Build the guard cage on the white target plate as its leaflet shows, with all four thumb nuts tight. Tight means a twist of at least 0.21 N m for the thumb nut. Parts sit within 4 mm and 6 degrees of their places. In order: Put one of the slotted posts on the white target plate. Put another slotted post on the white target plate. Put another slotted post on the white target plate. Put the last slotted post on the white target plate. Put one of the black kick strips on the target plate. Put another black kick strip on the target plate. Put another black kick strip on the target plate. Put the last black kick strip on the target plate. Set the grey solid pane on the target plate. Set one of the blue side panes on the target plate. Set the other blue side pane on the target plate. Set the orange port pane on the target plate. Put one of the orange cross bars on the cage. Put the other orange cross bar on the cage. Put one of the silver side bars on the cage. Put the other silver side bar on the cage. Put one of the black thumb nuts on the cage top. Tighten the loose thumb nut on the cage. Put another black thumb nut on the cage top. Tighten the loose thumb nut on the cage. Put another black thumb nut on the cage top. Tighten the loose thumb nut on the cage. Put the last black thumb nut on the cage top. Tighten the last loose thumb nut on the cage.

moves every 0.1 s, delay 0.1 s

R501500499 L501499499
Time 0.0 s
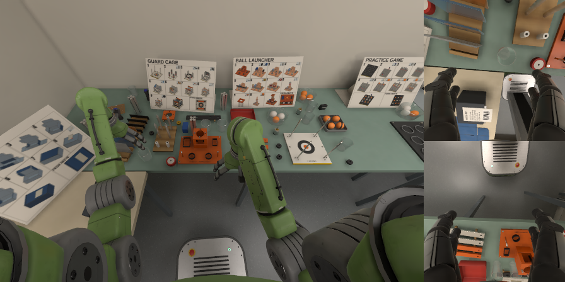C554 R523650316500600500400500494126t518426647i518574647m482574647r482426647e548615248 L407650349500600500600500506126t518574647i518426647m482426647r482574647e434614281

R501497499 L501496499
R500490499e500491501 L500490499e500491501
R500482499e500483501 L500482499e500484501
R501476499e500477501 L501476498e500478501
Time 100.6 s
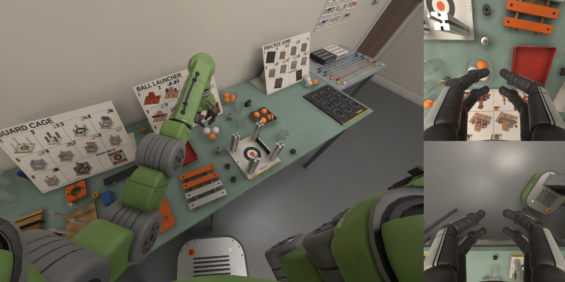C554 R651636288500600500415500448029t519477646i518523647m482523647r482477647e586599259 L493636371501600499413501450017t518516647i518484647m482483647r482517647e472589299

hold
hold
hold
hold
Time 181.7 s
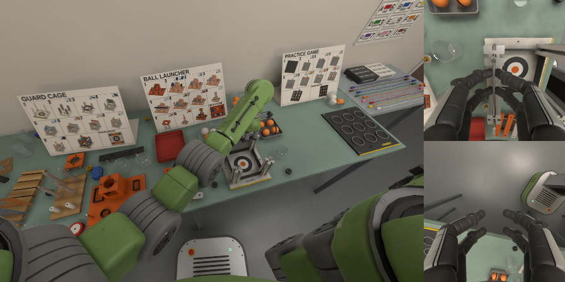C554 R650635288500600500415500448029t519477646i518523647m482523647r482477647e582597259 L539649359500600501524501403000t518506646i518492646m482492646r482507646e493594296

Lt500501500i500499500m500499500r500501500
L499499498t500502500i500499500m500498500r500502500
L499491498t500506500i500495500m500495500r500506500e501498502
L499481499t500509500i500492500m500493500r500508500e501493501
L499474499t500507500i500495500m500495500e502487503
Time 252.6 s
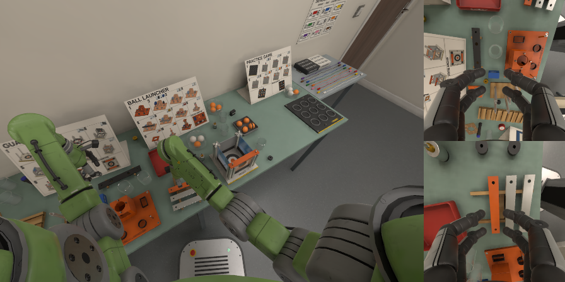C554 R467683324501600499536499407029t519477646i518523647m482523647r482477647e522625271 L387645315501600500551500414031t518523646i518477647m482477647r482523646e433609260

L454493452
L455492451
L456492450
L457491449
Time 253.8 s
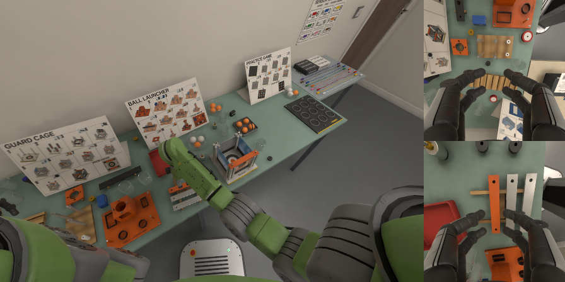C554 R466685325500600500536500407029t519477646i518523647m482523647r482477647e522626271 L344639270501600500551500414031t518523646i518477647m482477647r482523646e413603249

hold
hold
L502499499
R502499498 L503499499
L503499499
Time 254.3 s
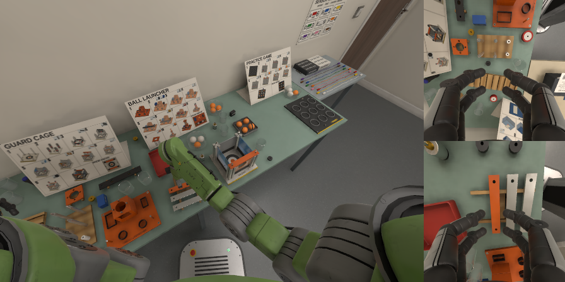C554 R466685325500600500536500407029t519477646i518523647m482523647r482477647e522626271 L344639270500600500551500414031t518523646i518477647m482477647r482523646e413603249

hold
hold
hold
R501507500500499500500
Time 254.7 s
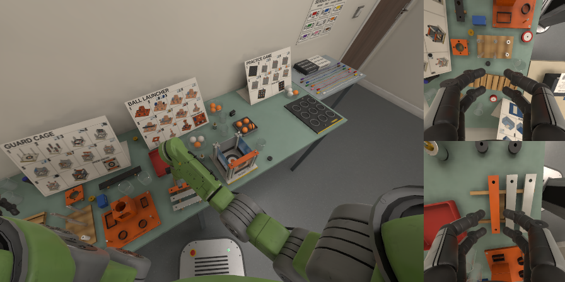C554 R466685324500600500536500407029t519477646i518523647m482523647r482477647e522626271 L344639270500600500551500414031t518523646i518477647m482477647r482523646e414603249

R501516500500498499500
R501528499
R501535499
R502531499
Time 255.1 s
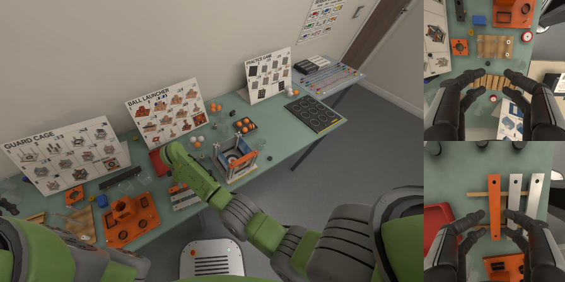C554 R467694324501600499538499407029t519477646i518523647m482523647r482477647e522628271 L344639270500600500551500414031t518523646i518477647m482477647r482523646e414603249

R501521500
R500514501
R500511501
R500506500
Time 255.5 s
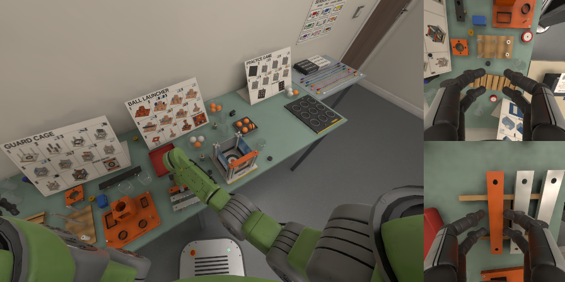C554 R466703325501600499538499407029t519477646i518523647m482523647r482477647e521630272 L344639270500600500551500414031t518523646i518477647m482477647r482523646e414603249

R501501500
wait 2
R501500499t500502500i500497500m500497500r500503500
Rt500504500i500495500m500495500r500505500
Rt500504500i500495500m500495500r500505500
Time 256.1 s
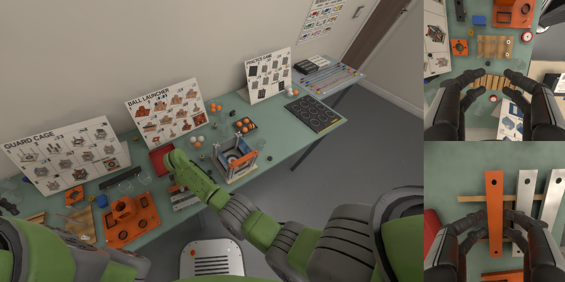C554 R466705325501600500538500407027t519478646i518522647m482522647r482478647e521630272 L344639270500600500551500414031t518523646i518477647m482477647r482523646e414603249

R501500500t500504500i500495500m500495500r500505500
Rt500504499i500493498m500493498r500507498
R501500499t500513494i500479491m500479491r500520491
Rt500522490i500467483m500468483r500532484
R501498499t500524488i500465481m500465481r500534481
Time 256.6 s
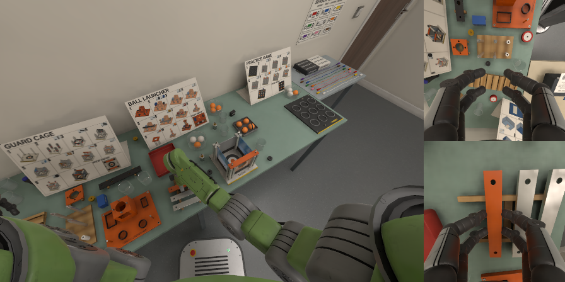C554 R466705325501600500538500407021t519482646i518518646m482519646r482482646e521630272 L344639270500600500551500414031t518523646i518477647m482477647r482523646e414603249

R501491499t500523489m500466482
R501482499r500533482
R502469501e502503499 Le499499500
R505458503
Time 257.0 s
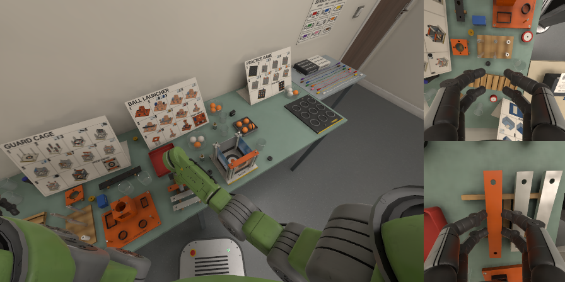C554 R467699325501600500538500407019t519482646i518518646m482518646r482482646e522630272 L344639270500600500551500414031t518523646i518477647m482477647r482523646e414603249

R513454510500499500500
R522455518500498500500
R530458525499498500500
R536459531499498499500
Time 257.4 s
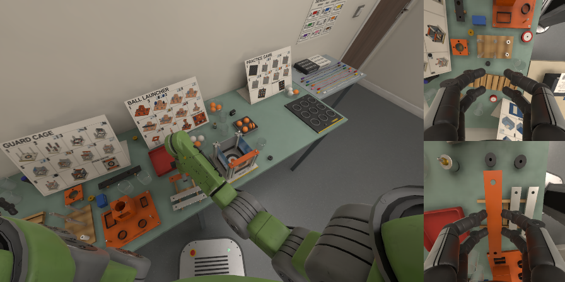C554 R473679331499600501540501408019t519482646i518518646m482518646r482482646e524627273 L344638270500600500551500414031t518523646i518477647m482477647r482523646e414601249

R540461534499497499500
R542464536500497499500
R545473538500497499500
R548482541500496499500
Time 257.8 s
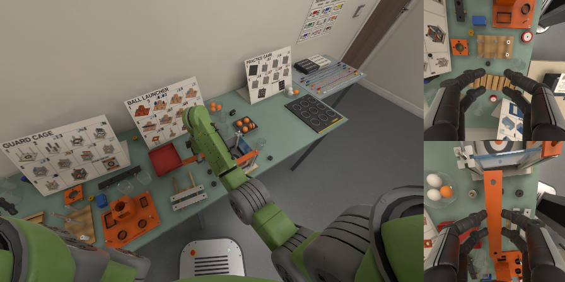C554 R487665344499600500543500410019t519482646i518518646m482518646r482482646e528618280 L344638270500600500551500414031t518523646i518477647m482477647r482523646e414601249

R549491542500496500500
R549496542500497500500
R547499540501497500500
R543501536501497500500
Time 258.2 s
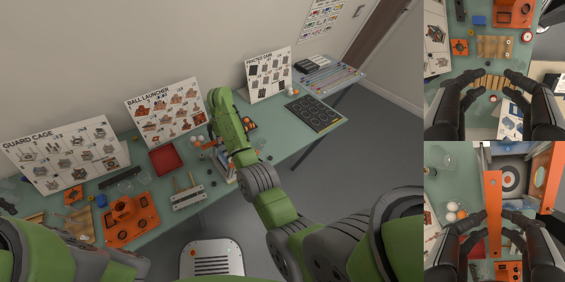C554 R508661362500600499547499412019t519482646i518518646m482518646r482482646e534612291 L344638270500600500551500414031t518523646i518477647m482477647r482523646e414601249

R533505526501498499500
R521508516
R509506506501499500500
hold
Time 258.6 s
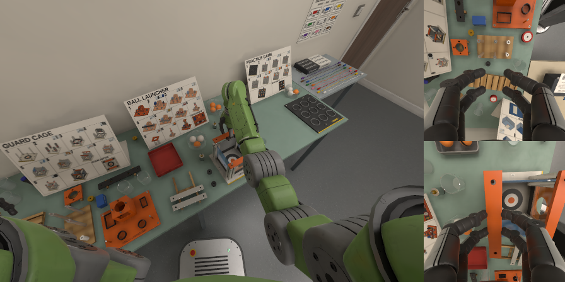C554 R522663375500600499550499414019t519482646i518518646m482518646r482482646e538609299 L344638269500600500551500414031t518523646i518477647m482477647r482523646e413601248

hold
R501499499
R502500499501500500500
R502501499
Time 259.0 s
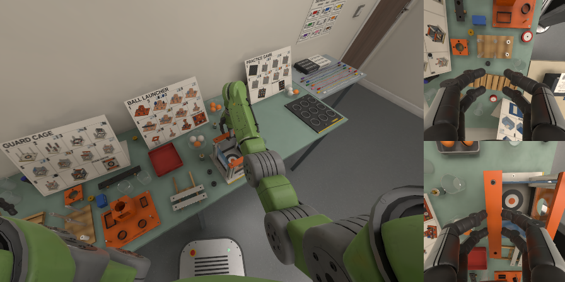C554 R522663375500600500551500414019t519482646i518518646m482518646r482482646e538610300 L344638269500600500551500414031t518523646i518477647m482477647r482523646e413601249

R501502499501501500500
R501503499
R501504499
R501504499
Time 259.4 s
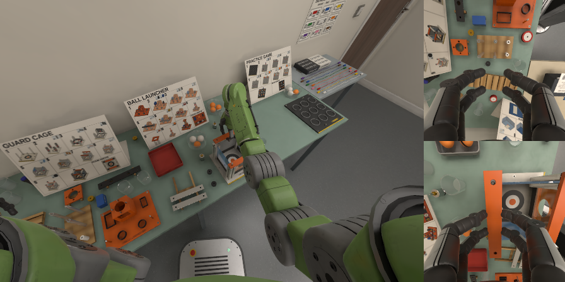C554 R522665375500600501550501413019t519482646i518518646m482518646r482482646e538611299 L344638269500600500551500414031t518523646i518477647m482477647r482523646e413601249

R501504499
R501505499
R501505499
R501504500
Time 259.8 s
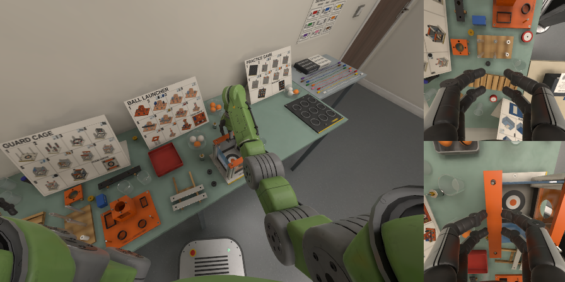C554 R522667375500600501550500413019t519482646i518518646m482518646r482482646e538612299 L344638269500600500551500414031t518523646i518477647m482477647r482523646e413601249

R502502500500500500500
R502502498
R501502496
R501503497
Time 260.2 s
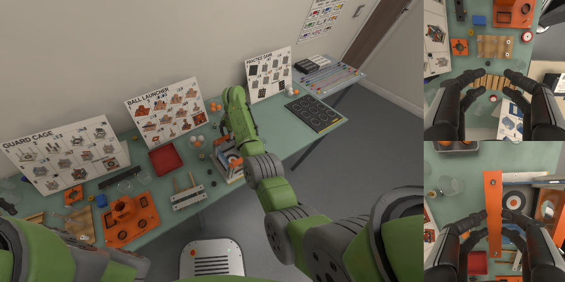C554 R523668375500600501550500413019t519482646i518518646m482518646r482482646e538612299 L344638269500600500551500414031t518523646i518477647m482477647r482523646e414601249

R502503499
R502501500
hold
hold
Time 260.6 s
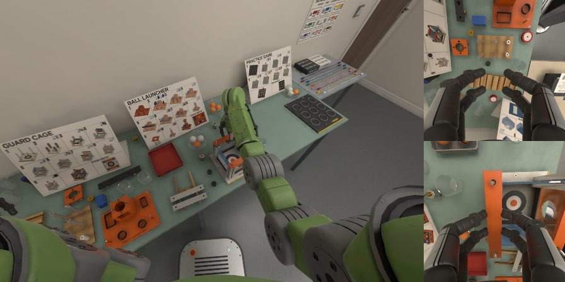C554 R522670375500600500550500413019t519482646i518518646m482518646r482482646e538613299 L344638269500600500551500414031t518523646i518477647m482477647r482523646e413601249

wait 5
R502499499
hold
hold
R502502499
R502505499
R502506499
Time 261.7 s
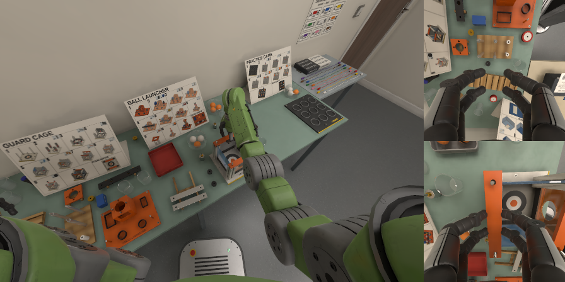C554 R523670375500600500550500413019t519482646i518518646m482518646r482482646e539613299 L344638269500600500551500414031t518523646i518477647m482477647r482523646e414601249

R502506500
hold
R502501499
hold
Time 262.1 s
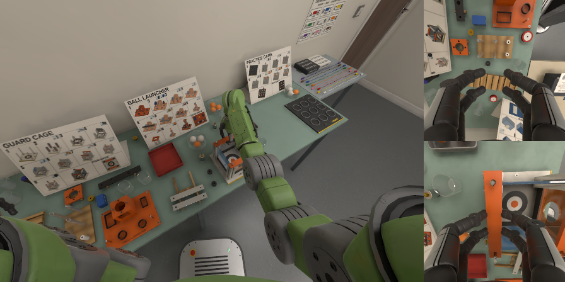C554 R523672375500600500550500414019t519482646i518518646m482518646r482482646e539614299 L344638270500600500551500414031t518523646i518477647m482477647r482523646e414601249

hold
Rt500512495i500482493m500482493r500518493
R502499499t500499500i500499500m500499500r500501500
Ri500501500m500501500r500499500
Rt500499500i500501500m500501500r500499500
Rt500499500i500502500m500502500r500499500
R501499499t500498500r500499500
R501491499
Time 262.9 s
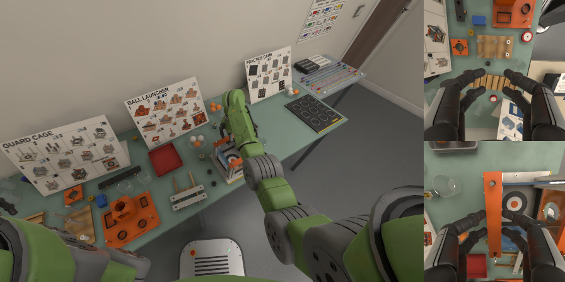C554 R523672375500600501550500414025t519479646i518520647m482520646r482479647e539614299 L344638269500600500551500414031t518523646i518477647m482477647r482523646e414601249

R500482498
R497475492i500502500m500501500r500499500
R491472484m500502500r500498500
R481479469500501500500t500499500
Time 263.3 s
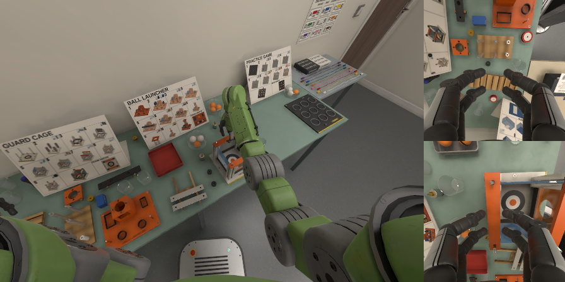C554 R522666374500600501550501413028t519478646i518521647m482521646r482479647e538612298 L344638269500600500551500414031t518523646i518477647m482477647r482523646e413601249

R472491455499502500500i500501500
R467498446499503500500r500499500
R464501444499503500500
R464507443499503500500
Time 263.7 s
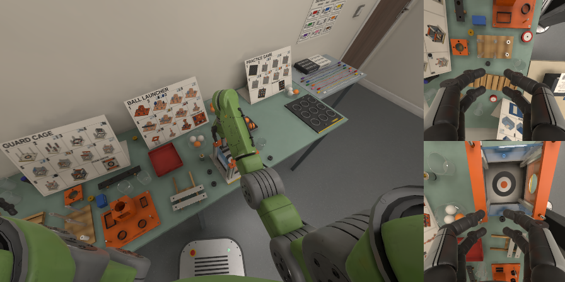C554 R511660357500600502548501412030t519477646i518523647m482523646r482477647e536615285 L344638269500600500551500414031t518523646i518477647m482477647r482523646e413601249

R464513443498503500500
R465516443498503500500
R464516444
R465516444499502500500
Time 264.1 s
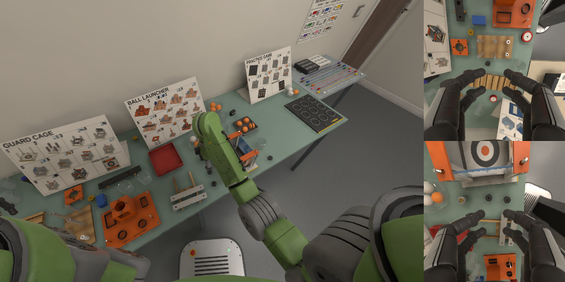C554 R495665333500600501544501410030t519477646i518523647m482523646r482477647e534622269 L344638270500600500551500414031t518523646i518477647m482477647r482523646e414601249

R466518445499503501500
R470527451499503501500
R475534460
R485531474
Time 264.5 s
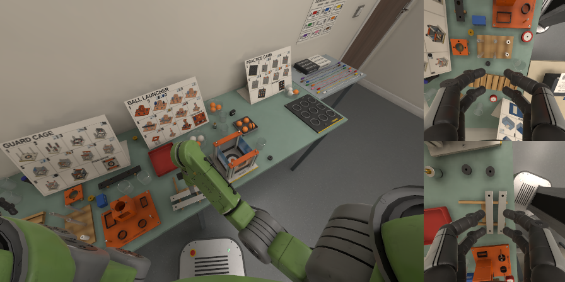C554 R480673311501600501540501408030t519477646i518523647m482523646r482477647e535629259 L344638270500600500551500414031t518523646i518477647m482477647r482523646e414601249

R493523486499501501500
R498513494
hold
R501500499
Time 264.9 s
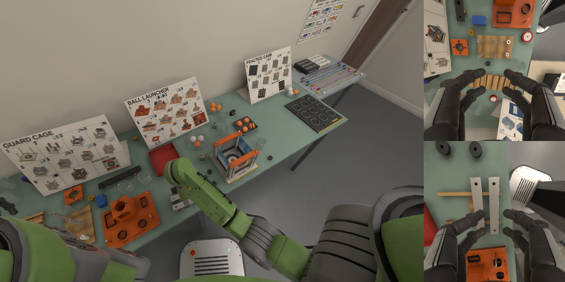C554 R476683304501600500539500408030t519477646i518523647m482523646r482477647e535633256 L344638270500600500551500414031t518523646i518477647m482477647r482523646e414601249

hold
R501501499
R500507498500501500500
R499515498500502500500
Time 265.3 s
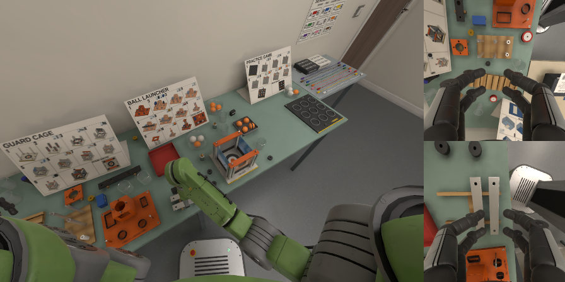C554 R476684304500600500539500408030t519477646i518523647m482523646r482477647e535634256 L344638270500600500551500414031t518523646i518477647m482477647r482523646e414601249

R500527498
R501535498
R501531499e502504498
R501521499
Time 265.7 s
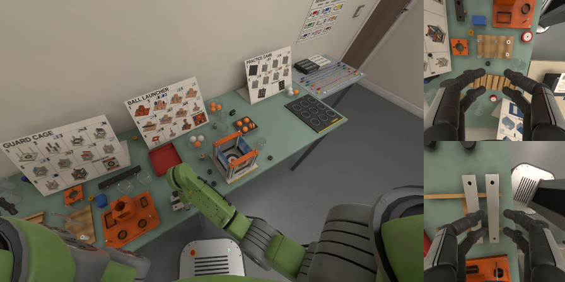C554 R475695303501600500537499407030t519477646i518523647m482523646r482477647e536637256 L344638270500600500551500414031t518523646i518477647m482477647r482523646e414601249

R502515497
R502511496
R502506497
hold
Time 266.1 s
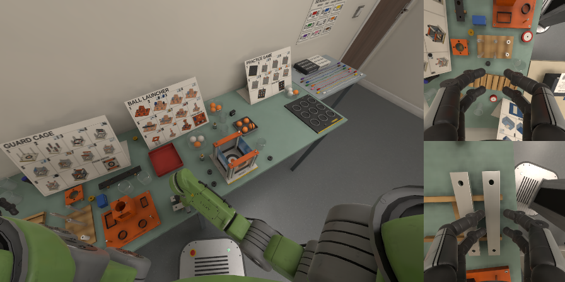C554 R476703302500600500537500407030t519477646i518523647m482523646r482476647e536638255 L344638270500600500551500414031t518523646i518477647m482477647r482523646e414602249

hold
hold
Rt500504500i500495500m500495500r500505500
R501501500
Ri500495500r500505500
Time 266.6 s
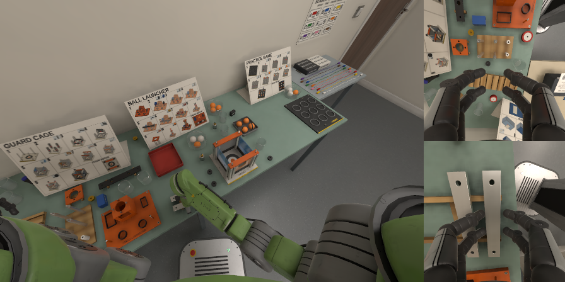C554 R476704302500600500537500407030t519477646i518523647m482523646r482477646e537639255 L344638270500600500551500414031t518523646i518477647m482477647r482523646e414602249

Ri500498500r500502500
Rt500508497i500487495m500487495r500513495
Rt500517493i500474488m500474488r500526488
Rt500524489i500465481m500465481r500535481
R501497499i500467482m500467482r500534482
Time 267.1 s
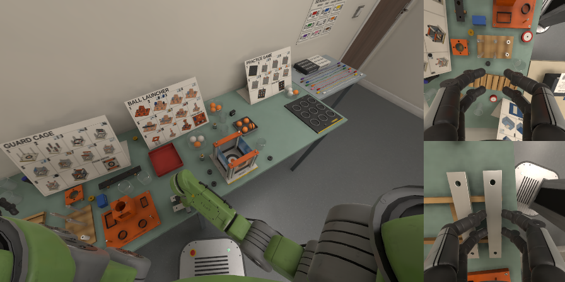C554 R476704302500600500537500407021t519481646i518518646m482518646r482482646e536639255 L344638270500600500551500414031t518523646i518477647m482477647r482523646e414602249

R501490499i500467483m500468484
R501480499
R501467500
R503458502500501500500
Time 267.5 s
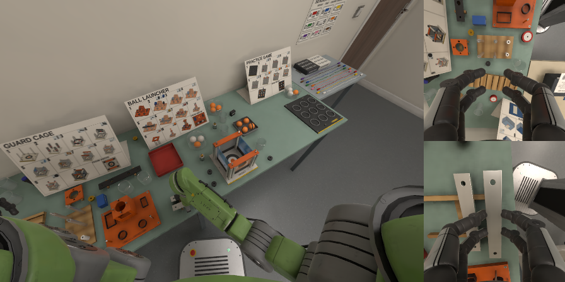C554 R476698302500600500538500407020t519482646i518517646m482518645r482482646e537638255 L344638270500600500551500414031t518523646i518477647m482477647r482523646e414602249

R509457510500506500500
R517460519500511499500
R526459530500516499500
R534458537499521500500
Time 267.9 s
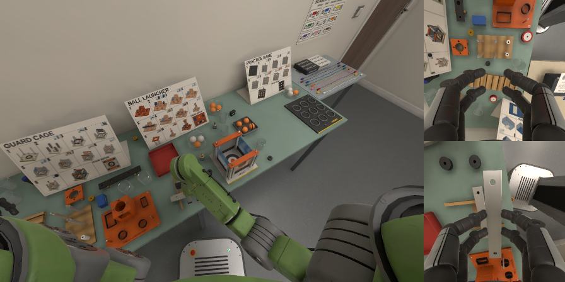C554 R479682307500600501530501404020t519482646i518517646m482518645r482482646e537633256 L344638270500600500551500414031t518523646i518477647m482477647r482523646e414602249

R541461541499524500500
R546467543500526499500
R550475544500528499500
R553483545500529499500e506483522 Le499501500
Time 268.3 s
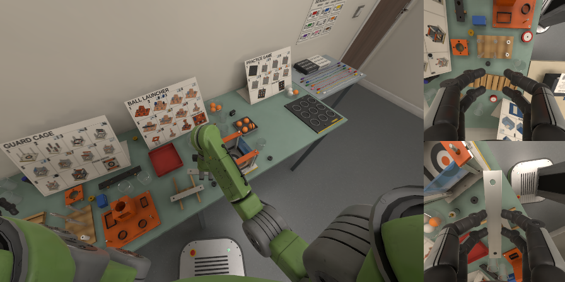C554 R496666324499600500496500400020t519482646i518517646m482518645r482482646e538626263 L344638270500600500551500414031t518523646i518477647m482477647r482523646e414602249

R554490546500529499500
R554495546500529499500
R555499546501530499500
R555500546501530499500
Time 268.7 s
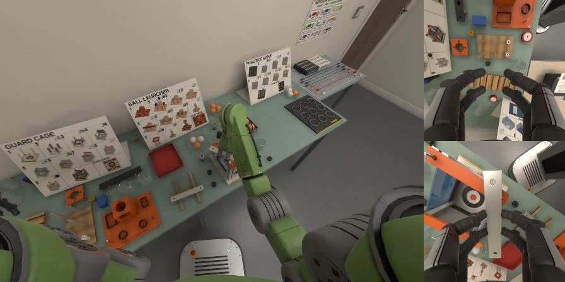C554 R521663346499600499449499414020t519482646i518517646m482518645r482482646e541622274 L344640270500600500551500414031t518523646i518477647m482477647r482523646e413603249

R553501545501530499500
R549501542501528499500
R538504531501521499500
R525507519501513500500
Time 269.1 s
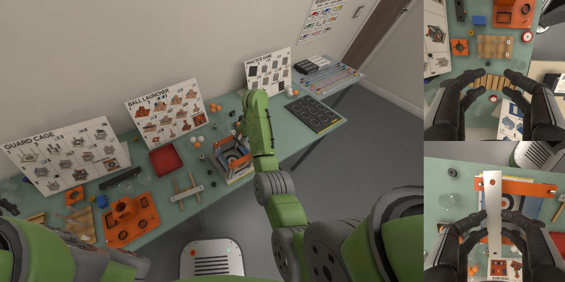C554 R542663365500600499419499442020t519482646i518517646m482518645r482482646e546620289 L344639269500600500551500414031t518523646i518477647m482477647r482523646e413603249

R513505509501507500500
hold
hold
hold
